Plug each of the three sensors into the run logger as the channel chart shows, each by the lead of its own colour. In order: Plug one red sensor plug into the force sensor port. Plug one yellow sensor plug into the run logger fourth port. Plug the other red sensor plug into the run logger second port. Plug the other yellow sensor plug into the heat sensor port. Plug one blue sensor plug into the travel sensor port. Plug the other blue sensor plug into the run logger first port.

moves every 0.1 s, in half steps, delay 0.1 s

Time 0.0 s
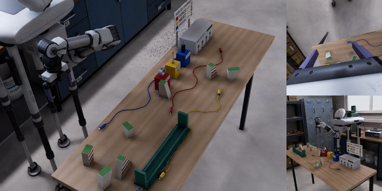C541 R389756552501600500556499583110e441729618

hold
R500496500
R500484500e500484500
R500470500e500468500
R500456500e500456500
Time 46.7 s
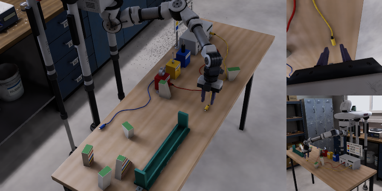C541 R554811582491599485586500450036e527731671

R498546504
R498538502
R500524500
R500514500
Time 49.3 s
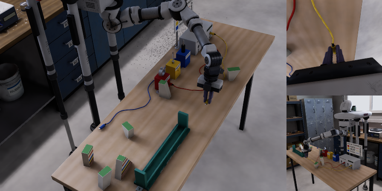C541 R554808581491599485585500448012e527729671

R479466494502542496500
R465468509503558494500
R450480530504570496500
R445490561504574498500
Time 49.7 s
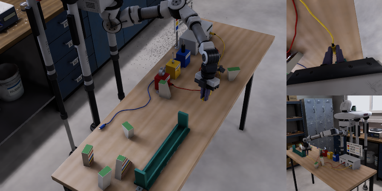C541 R547802583490599491560499420012e526726672

R447498583504576498500
R455502600504576500500
R459500606502578502500
R463500608502578504500
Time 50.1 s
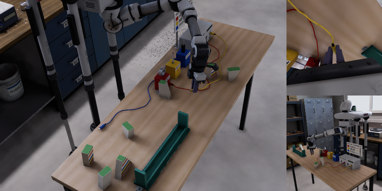C541 R537802602488599499509500400012e526723688

R465498607503576506500
R467502607503570508500
R473508603503562508500
R484518596503546506500
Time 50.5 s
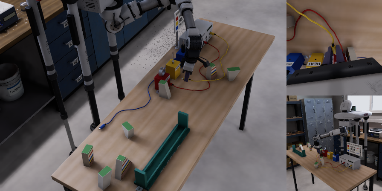C541 R531802621485599506464501407012e525722701

R495528585500530504500
R504534572500514502500
R509534557
R507526539
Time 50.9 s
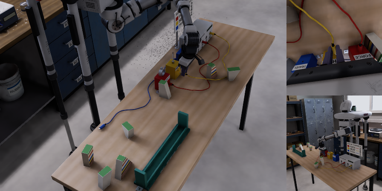C541 R531808639485598510447500415012e521725717

R504516524
R503508512
hold
hold
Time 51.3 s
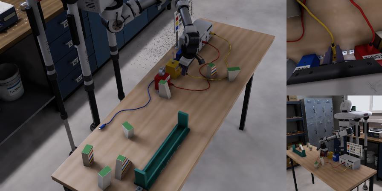C541 R531811642484598510447500415012e520726720

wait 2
R498500502500502500500
R497500506
R495500510
R495500512e495504514
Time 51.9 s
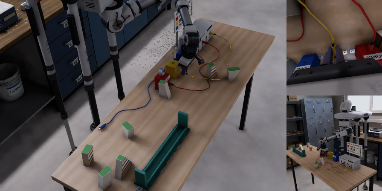C541 R531811643485598510447500415012e520725721

R495500512
R493500511
R493500509
R491500507
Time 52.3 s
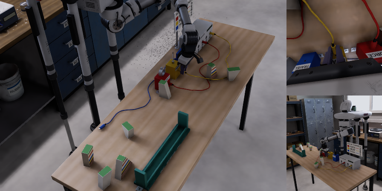C541 R529811645485598510447500415012e519726723

R489500507
R487500509
R483500512
R477500514
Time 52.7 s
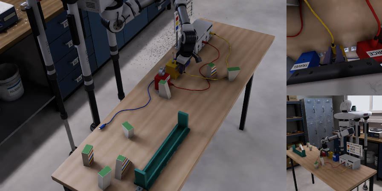C541 R528811646486599509447500415012e518725725

R473500516
R472500519
R475500516
hold
